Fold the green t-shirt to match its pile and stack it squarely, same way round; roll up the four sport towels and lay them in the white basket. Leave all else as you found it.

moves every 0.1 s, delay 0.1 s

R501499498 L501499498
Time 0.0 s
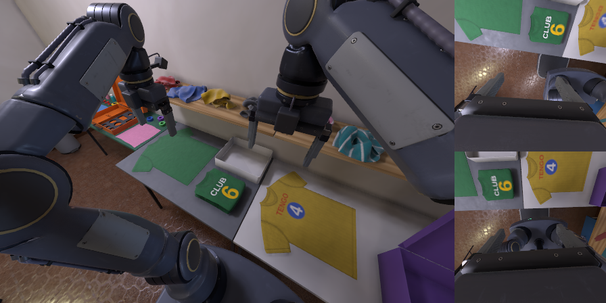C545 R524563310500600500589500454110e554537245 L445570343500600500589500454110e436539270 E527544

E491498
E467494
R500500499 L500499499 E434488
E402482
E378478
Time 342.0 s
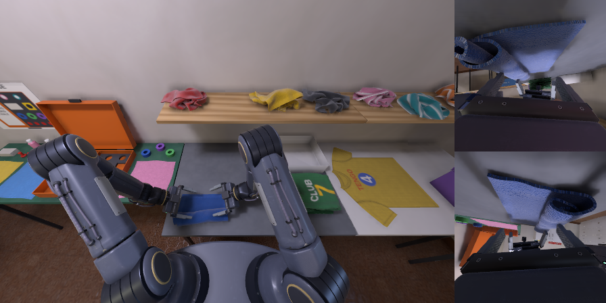C548 R478683330418557497518520404110e517573317 L456683327582557503510480597110e401573309 E500548

R500503510500500500500 L500502512
R501503509 L500504512
R501503507 L500504510
R501503505 L501502507
R500501502
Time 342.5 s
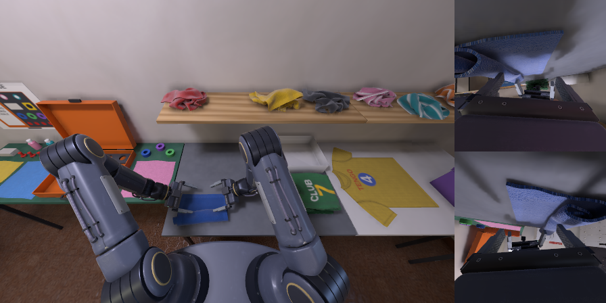C548 R478685335418557496518519403110e518575319 L456685333582557503510480597110e403576311 E500548

hold
hold
hold
R500494497 L500494498
R500488495e498490493 L499488496
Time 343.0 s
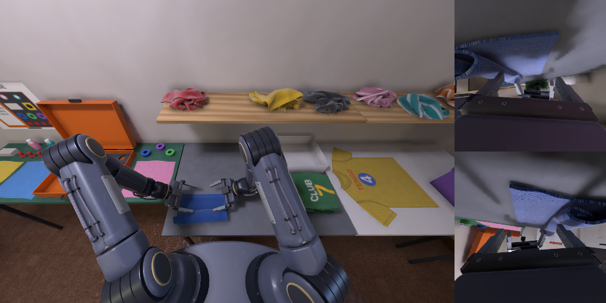C548 R478685335418557497518519403110e518576319 L456685334582557503510480597110e403576311 E500548

R500484492e498486490 L499484492
R500483489 L499483489
R501488485501500500500 L500488486
R502494482 L501494482
R501497480 L502497477
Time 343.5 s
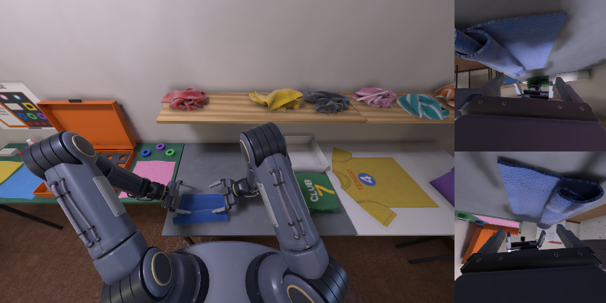C548 R478678328418557497517520404110e518568313 L455678328582557503510480597110e402569306 E500548

R501498478 L502498475
R501499478e496498496 L502499476
R502501480e495500498 L501500478
R502508483e495508504 L501507482
R501516486e493516510 L502516486
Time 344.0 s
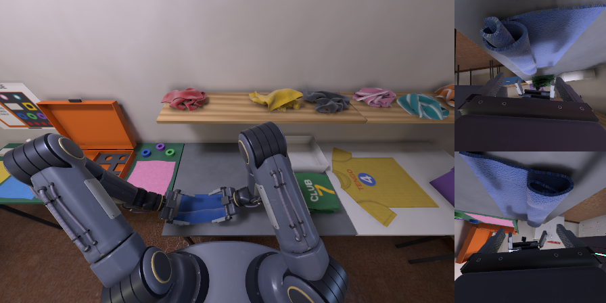C548 R478678319418557497518521404110e517567312 L455678317582557503510480597110e400567302 E500548

R501522492e493523513 L501522492
R501523498e494525514 L501524497
R501517504 L500518504
R500510509 L501510509
R500504515 L500503516
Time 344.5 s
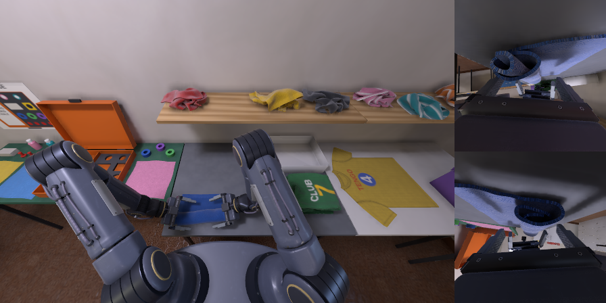C548 R478689318418557497518520404110e514578318 L456689316582557503510480597110e396578308 E500548

R500499519 L500498521
R501493519 L500492521
R501488517 L500488519
R500486516 L500486518
R499486516e501490494 L500486519
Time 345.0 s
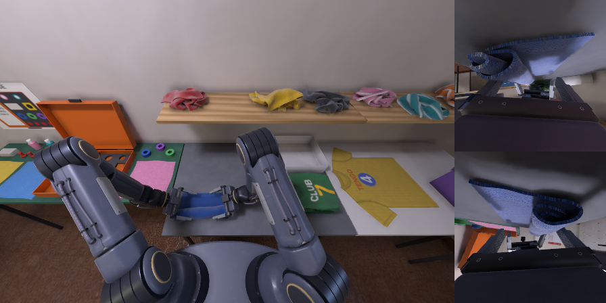C548 R478685328418557497518520404110e517575318 L455685327582557503510480598110e400575309 E500548

R500489517 L500489519
R500493517 L500494519
R500497518 L500497520
R500500519 L500500521
R500503519 L500502522
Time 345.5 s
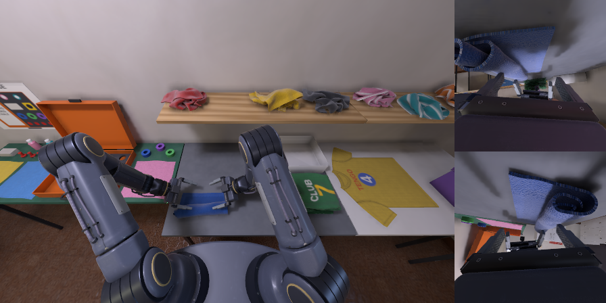C548 R477682337418557497518520404110e517573317 L455682337582557503510480597110e403574311 E500548

R500504518 L500503521
R500503514e498508504 L500504516
R500502510e497507503 L500503511
R500501505 L500501505
R501500501
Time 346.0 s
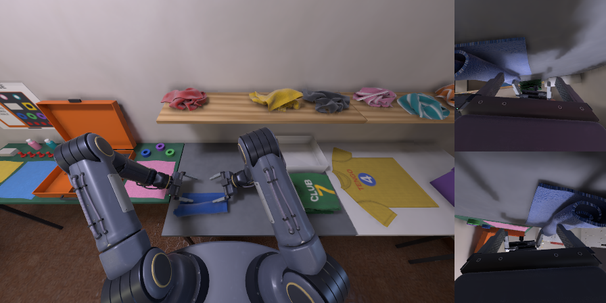C548 R477684345418557497518520404110e517577319 L454684346582557503510480597110e405578315 E500548

hold
hold
R500494498 L501494497
R500489496 L501489494
R500487494 L500486490
R500488491 L500487486
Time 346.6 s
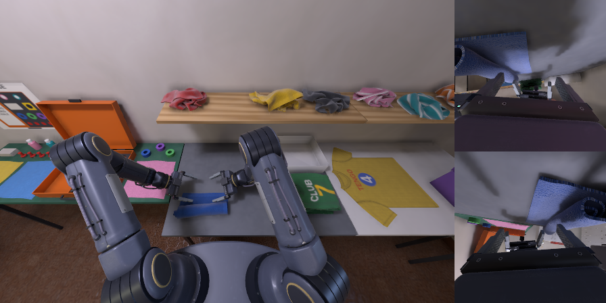C548 R477681345418557497518520404110e518575318 L454681345582557503510480597110e405576313 E500548

R500491487500501500500 L501491482
R501495483 L502495479
R501497479e497494494 L502497477
R502498477 L502498475
R502499476 L501499476
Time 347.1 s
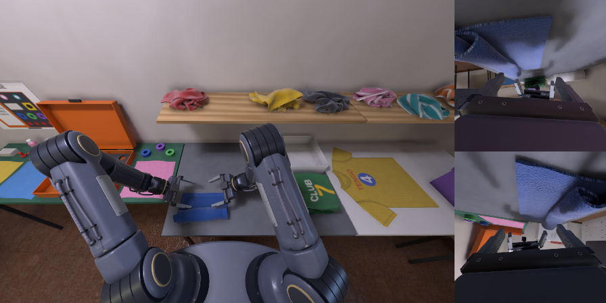C548 R477678335418557498517520403110e517569314 L455678333582557503510480597110e403570307 E500548

R501500478 L502500478
R501505481 L502505481
R502512484 L501512485
R502519490 L501519490
R501522496e492521511 L501522495
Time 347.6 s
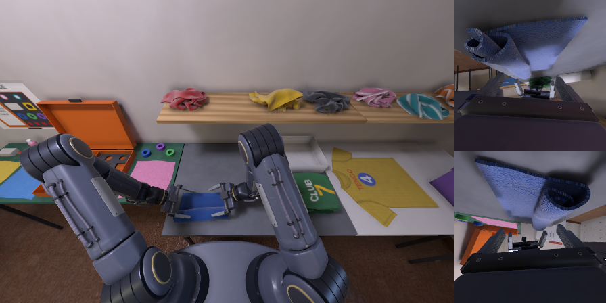C548 R477683326418557498517520403110e516572316 L455683325582557503510480597110e400573307 E500548

R500518502 L501518501
R500513506 L500513506
R501507513 L500507514
R501502519 L499502521
R501497522500500499500 L499497524
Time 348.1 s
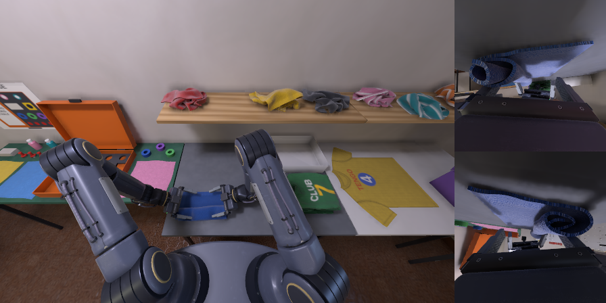C548 R477689332418557497517519403110e516579320 L455688330582557502510481598110e400579312 E500548

R500492520 L500493522
R500490519 L500490521
R500490518e499496498 L500489520
R500492518 L499491521
R499494518 L500495520
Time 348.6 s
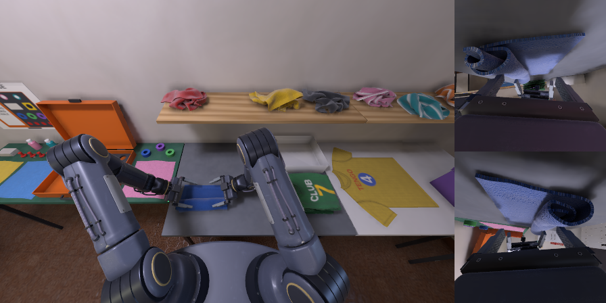C548 R477685341418558497517519403110e516577319 L454685340582557503510480598110e403577313 E500548

R500497519 L500498521
R501499519 L500499521e509505509
R500500519 L500499521
R500500518 L500500520
R500501515 L500501517
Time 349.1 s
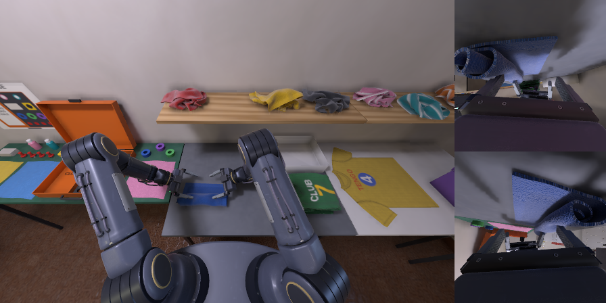C548 R476684352418558497517519403110e517579321 L454684353582557503510480597110e407580317 E500548

R500501511 L500501512
R500500505 L501500505
L501500501
hold
hold
hold
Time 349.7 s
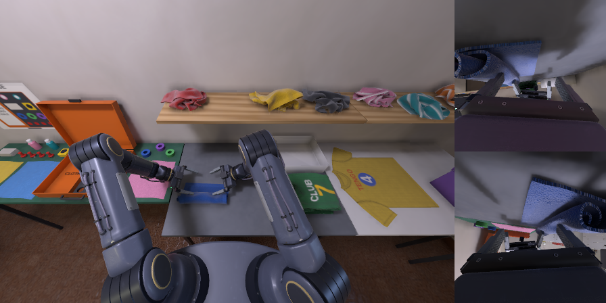C548 R476685355418558497517519403110e518581322 L454685356582557503510480597110e408581319 E500548

R501494499502499500500e497498498 L502494497502501500500
R500489498505497500500 L503489495504503501500
R499484495507495501500 L504484492507505501500
R501482492508494501500 L505482489509506500500
R501486490508494501500 L505485488508506500500
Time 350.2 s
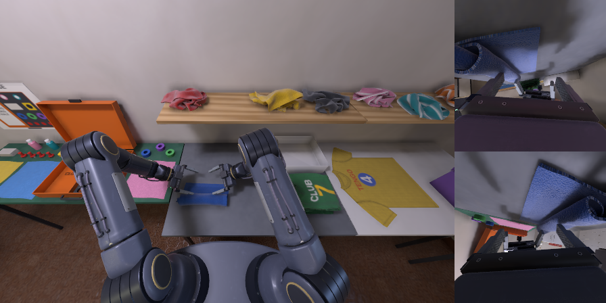C548 R476680354418557497522527406110e517578320 L455680354582558503516473595110e408577316 E500548

R501491488507495500500 L504490487506505501500
R501495484504497500500 L502495485504502500500
R501496480e498492493 L501497482
R501498477e497493493 L501498480500500500500
R502499477e498494494 L502499481
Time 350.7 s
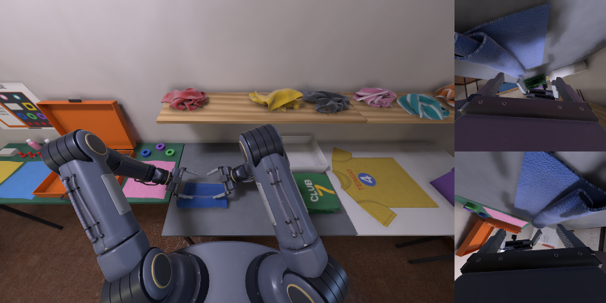C548 R476676345418557497528535410110e517571315 L456676345582557503521465591110e406571310 E500548

R502502479 L502501483
R501505483 L501505485
R501512488 L501512488
R501518491 L501518491
R501521496 L501521496
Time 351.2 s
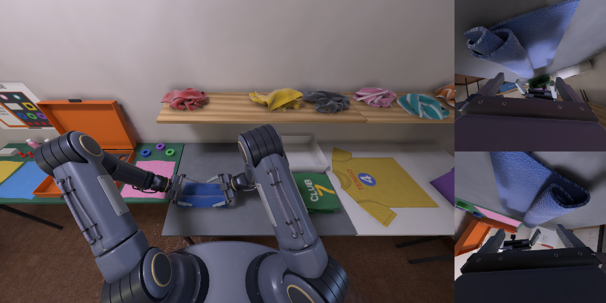C548 R476680337418557497528535410110e517571315 L456680339582558503521465592110e404572309 E500548

R501520501 L501520501
R500514507 L501514508
R500506513e497510505 L500506513
R501500517e498506503 L500500517
R500496518e500503502 L499496519
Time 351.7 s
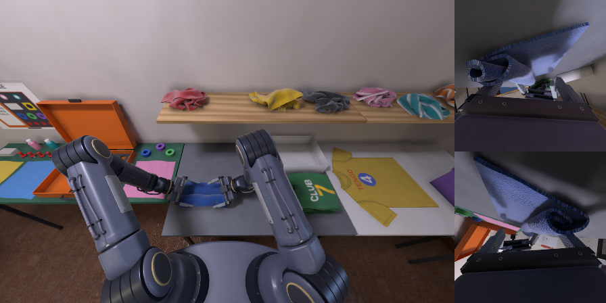C548 R476688341418557497528534410110e516579320 L456687342582557503521466592110e403580314 E500548

R500490517e502497499 L500491517
R500485515e502493497 L501485514
R500483514e502492496 L500483514
R500485515 L500484515
R500488516 L500488516
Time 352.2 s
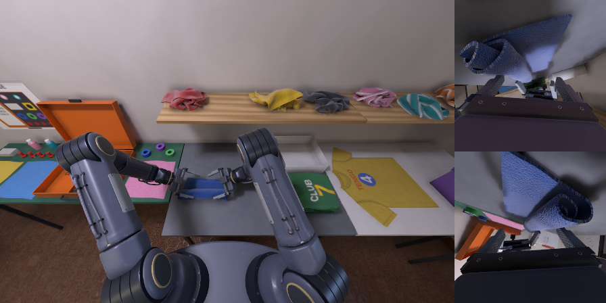C548 R476681350418557497528534410110e516577319 L456681351582558503521466592110e406577315 E500548

R500491517 L500492517
R500494518 L500495518
R500497519 L500497519
R500501519 L500500519
R500503518e498513507 L500503518
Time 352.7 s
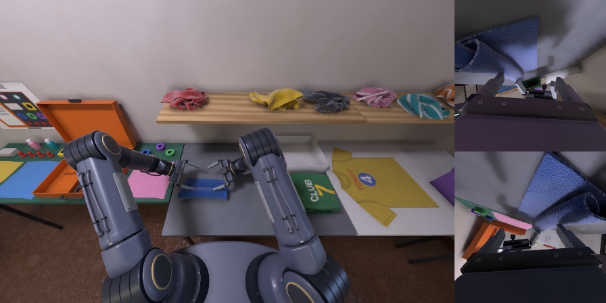C548 R475678361418557497528534410110e518579321 L455679363582558503521466592110e409579318 E500548

R500504515 L501504514
R500503510 L500503510
R501502505 L500501505
L501500501
hold
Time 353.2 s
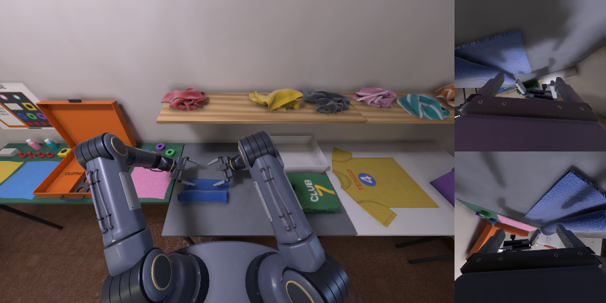C548 R475680366418557497528534410110e518583323 L455680368582558503521466592110e410582320 E500548

hold
R505499498498503499490 L500499499498499501491
R511500497496506498470 L499500498496498502470
R516501496493509497500 L498501498493498504500
R518503495491511496460 L498503497491497505460
R517505495490513495465 L499504496490496505472
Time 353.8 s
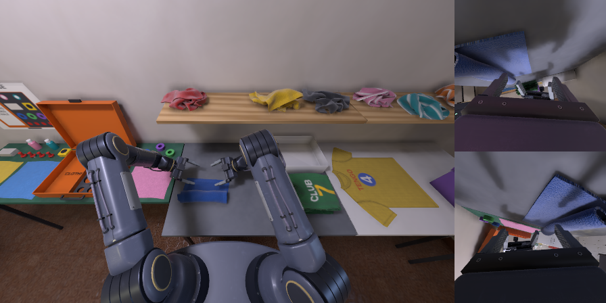C548 R480681365420560500519526405088e519580322 L454681367579561501519474595080e413581321 E500548

R514505495490513495462 L498505496490496505469
R510507495490512496500e494499497 L499507496490496505500
R506509495490511497482 L499509496491496504488
R502514495492509498500 L500514496492496502500
R501519495494506499496 L500518496493495501497
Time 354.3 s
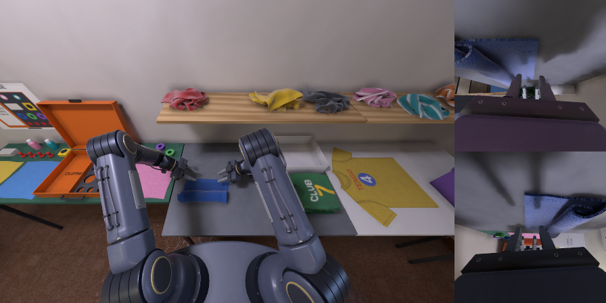C548 R485685363425566506498507400034e517580321 L453685366574567495513493599034e417583324 E500548

R501518497495504500500 L500518496495496501500
R500514498497503500500 L500514497497497500500
R500507498 L501507498
hold
hold
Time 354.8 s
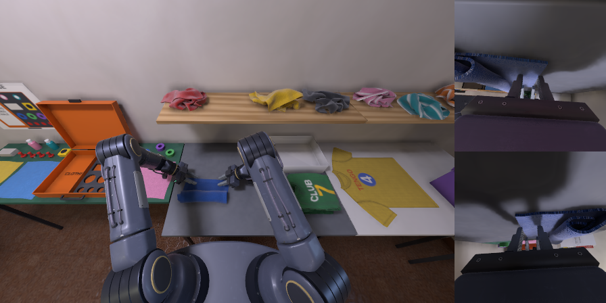C548 R485693362426567506492501400030e517584323 L453693364574567494508500600031e417587325 E500548

hold
R501500499 L500500499
R501501499 L500501499
R500502499 L501502499
R500502500
R501502500 L500501500
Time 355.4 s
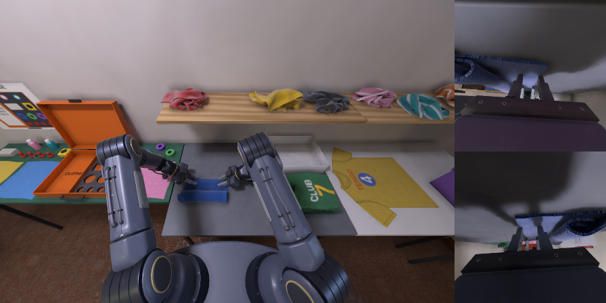C548 R485693362426567506493501400030e517585324 L453693364574567494508500600031e417588326 E500548

R501502499
L501501499500500501497
L501501499500500501509
L500501500500500501490
hold
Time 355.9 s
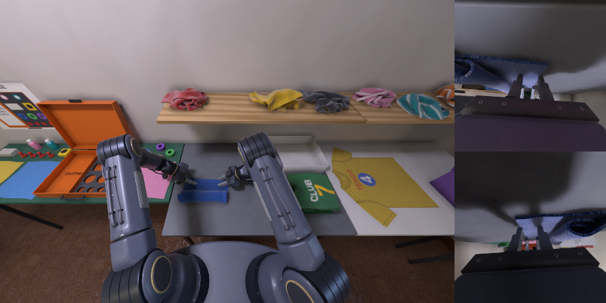C548 R485694362426567506493501400030e518585324 L453693365574567494508500600028e417588326 E500548

L501501499
L501501499500500500503
hold
hold
hold
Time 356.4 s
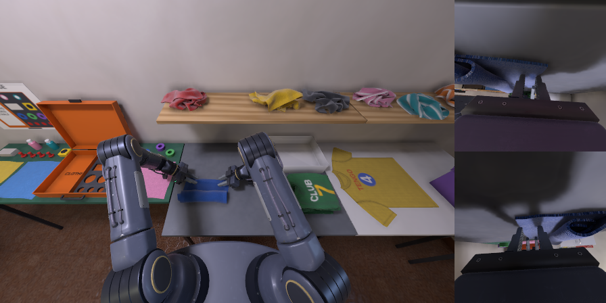C548 R485693362426567506493501400030e518585324 L453693365574567494508500600026e417588326 E500548

hold
R501502499499500500496 L500501499501500501490
hold
R501501499500500499500
hold
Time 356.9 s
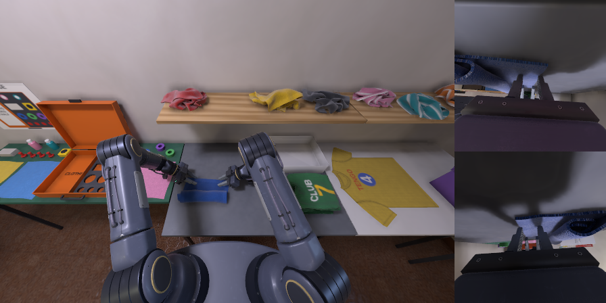C548 R485693362425566506493500400030e518585324 L453693365574567494508499600030e417588326 E500548

R501502499
L500501499500500500497
hold
hold
L500502499
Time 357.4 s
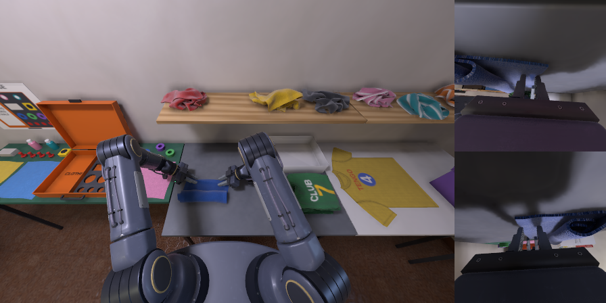C548 R485693362425566506493500400026e518585324 L453693365575566494508499600018e416588326 E500548

hold
R501502499500500499496 L500501499500499501497
hold
R501502499500500499497 L501502499500500501500
hold
R501502499500500500497 L500501499500500501497
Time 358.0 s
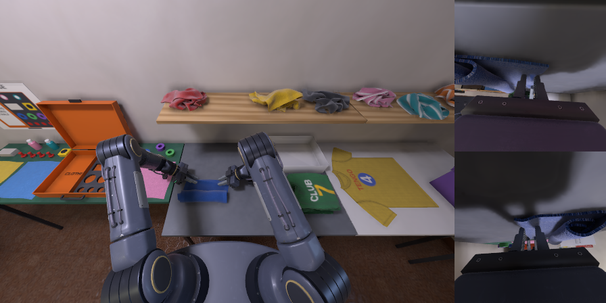C548 R485693362426567506493500400020e518585324 L453693365574567495508499600016e416588326 E500548

hold
R501502499500500499495 L500502500500500501497
hold
L500502499500500500497
L500501499
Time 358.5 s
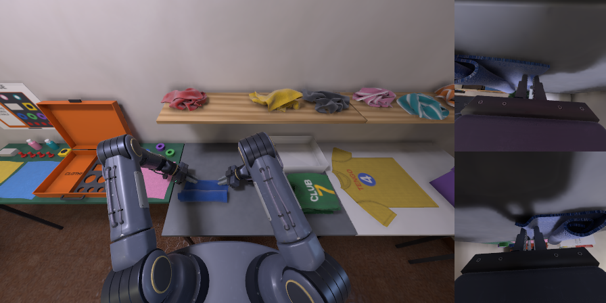C548 R485693362425566506493501400014e518585324 L453693365574567494508500600011e417588326 E500548

R501502499500500499495
L500502499
R502502499500501499497 L500502499500500501497
hold
R502502500500500499500
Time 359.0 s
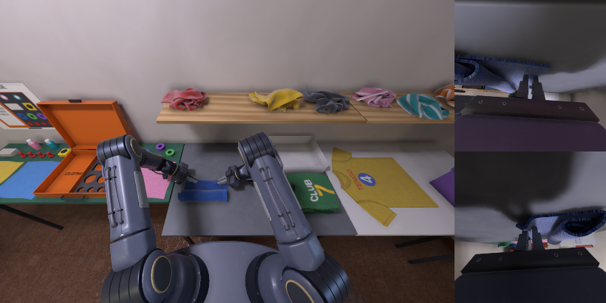C548 R485693362425566506492501400008e518585324 L453693365575566494508500600008e416588326 E500548

hold
L499501499
R502502499
hold
L500502499
hold
hold
hold
L499501499
hold
hold
L500502499
hold
hold
hold
hold
L499501499
hold
L499502499
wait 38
R502499498 L499498498
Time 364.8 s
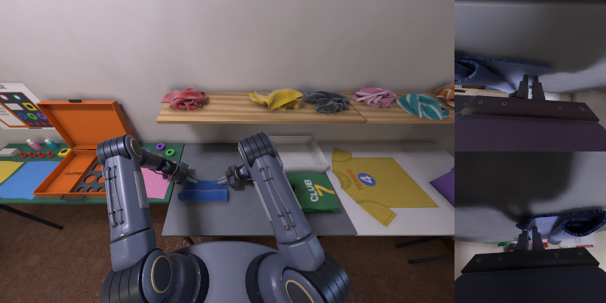C548 R485693362425566506493501400008e518585324 L453693365575566494508500600008e416589326 E500548

R502495497 L499494496
R502490495 L499489494500499502500
R502485493499500499500 L499484492
R502483492 L499483492
R501485490 L499484491
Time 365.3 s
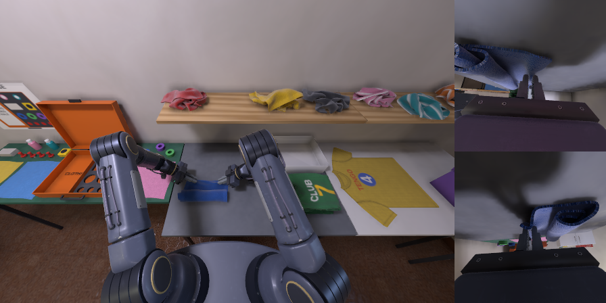C548 R485688359426567505492500400006e518579321 L453687362574567495507500600008e416582323 E500548

R501485490 L499485490
R501485489 L499484489
R500486488e497487489 L499485488
R500487488e496488489 L498486487
R500487487 L498487486
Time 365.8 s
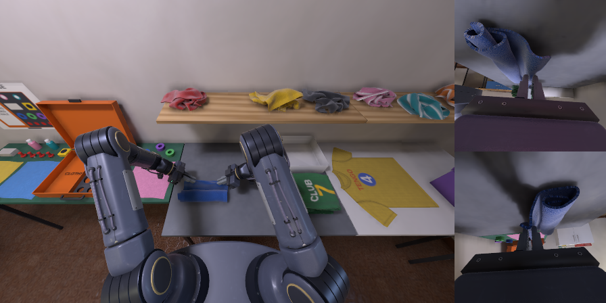C548 R485681354426567506492500400006e518572317 L453680357574567495507500600008e416575319 E500548

R500487486 L499487486
R501489485 L499488485
R501490485 L499489485
R500490485 L499490485
R500491484 L499491485
